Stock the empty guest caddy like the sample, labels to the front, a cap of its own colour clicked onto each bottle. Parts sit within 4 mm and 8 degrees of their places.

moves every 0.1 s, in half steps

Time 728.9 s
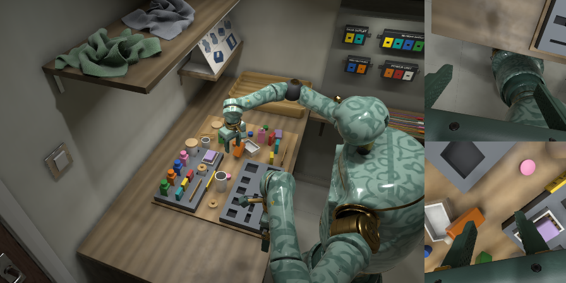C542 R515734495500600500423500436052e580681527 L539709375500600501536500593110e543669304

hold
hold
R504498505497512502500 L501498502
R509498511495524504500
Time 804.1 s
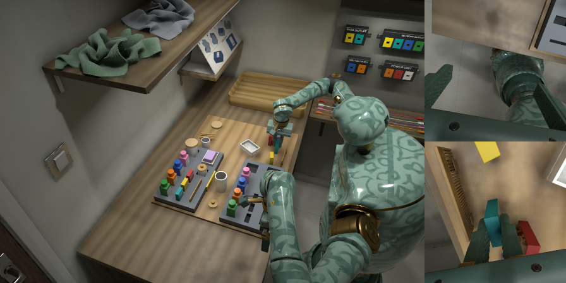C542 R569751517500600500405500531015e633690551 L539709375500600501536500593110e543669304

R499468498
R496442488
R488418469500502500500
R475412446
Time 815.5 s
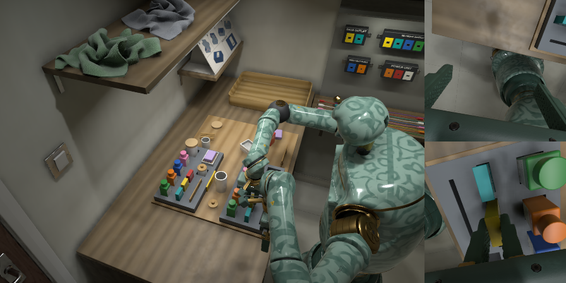C542 R532744430500600500407500536015e561686496 L539709375500600501536500593110e543669304

R501510502
R500508500
R502508499
R502508499
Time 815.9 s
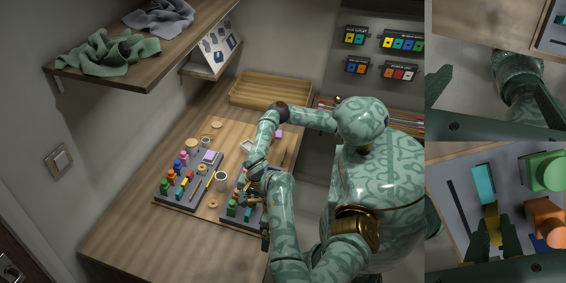C542 R532746430500600500407500536015e561688496 L539709375500600501536500593110e543669304

R500510500
R501510502
R503510500
R502508499
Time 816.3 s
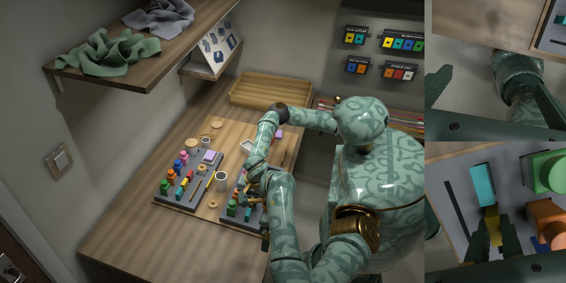C542 R532748430500600500407500536015e561689496 L539709375500600501536500593110e543669304

R500506500
hold
hold
R500502500500500500511
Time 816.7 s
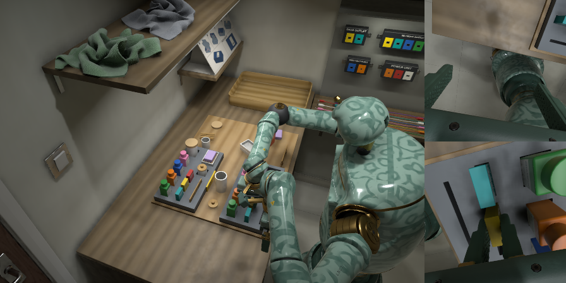C542 R532749430500600499407500536018e561689496 L539709375500600501536500593110e543669304

hold
hold
hold
R501486502
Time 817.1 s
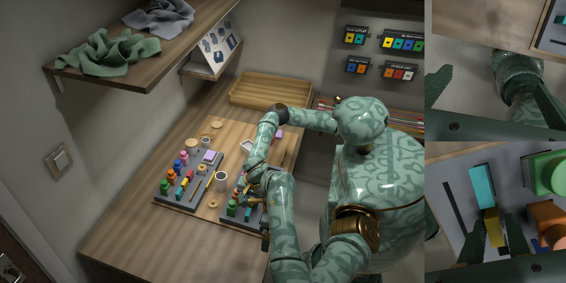C542 R532749430500600500407500536026e561690496 L539709375500600501536500593110e543669304

R502466503
R507448515500502500500
R513436536e516466536
R520442561500504500500e526474559
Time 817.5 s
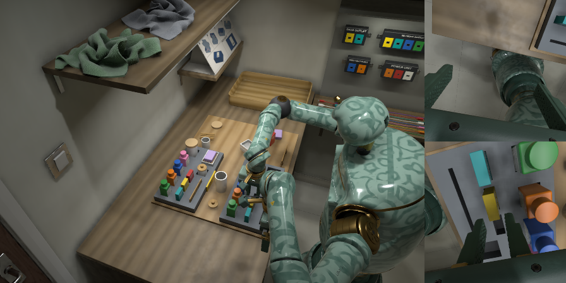C542 R534737435499600499407499537026e563684500 L539709375500600501536499593110e543669304

R527466583500506500500
R533488596502508499503
R536496607502510499500
R538498610502510499500
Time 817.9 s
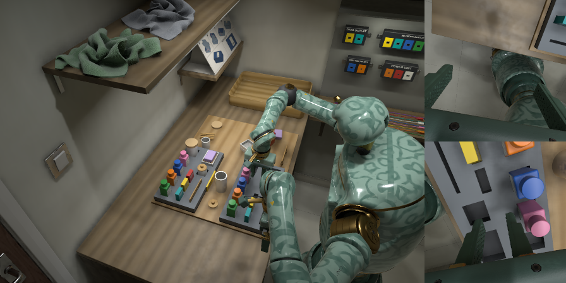C542 R540734456499600500410499543029e573681518 L539709375500600501536499593110e543669304

R540500611500508497500
R539502614500508497500
R538502613502510499500
R538500613502510499500
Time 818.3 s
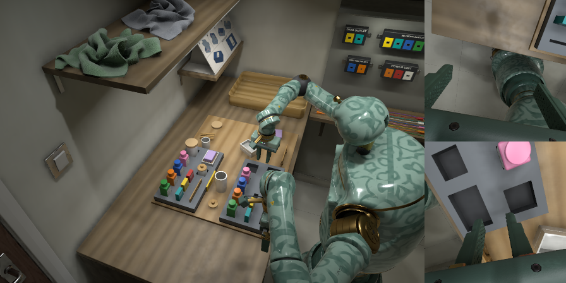C542 R547735477499600499412500548029e590681536 L539709375500600501536499593110e543669304

R538500613502508499500
R538500613502508499503
R538500613502508499500
R540500611502508499500
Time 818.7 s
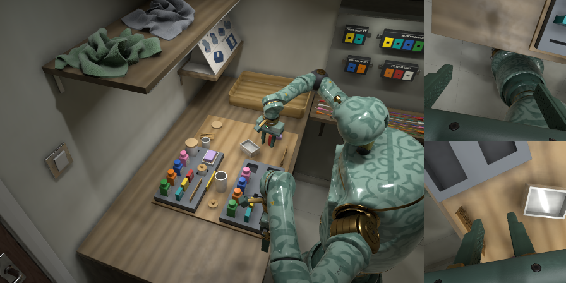C542 R556734504499600499416500554032e612681547 L539709375500600501536499593110e543669304

R540502611502510499500
R536508607502510499500
R533520596502508499500
R528526577
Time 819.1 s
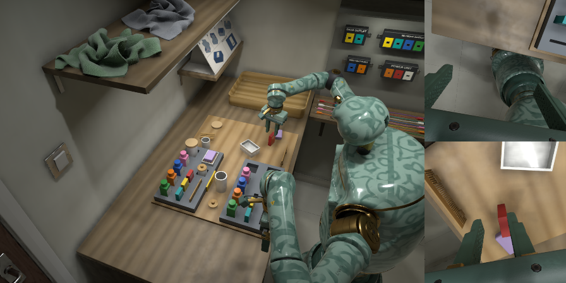C542 R563737525499600500419500559032e630684551 L539709375500600501536499593110e543669304

R519528554502504499500
R511520530
R504508512
hold
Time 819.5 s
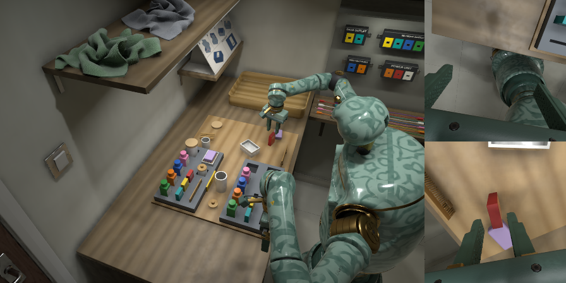C542 R565741531500600500420500560032e635686551 L539709375500600501536500593110e543669304

hold
R500514500
R499528498
R500536497
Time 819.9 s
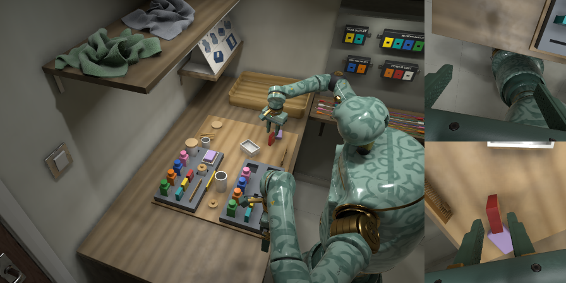C542 R564745531500600500420500560032e634687551 L539709375500600501536500593110e543669304

R502536499
R502530499
R502520499
R500510500
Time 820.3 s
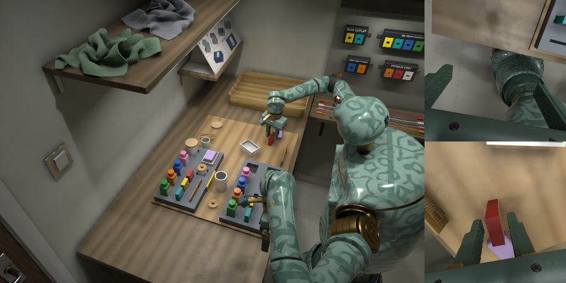C542 R564750530500600500420500560032e634689551 L539709375500600501536500593110e543669304

R500504500500500500481
hold
hold
hold
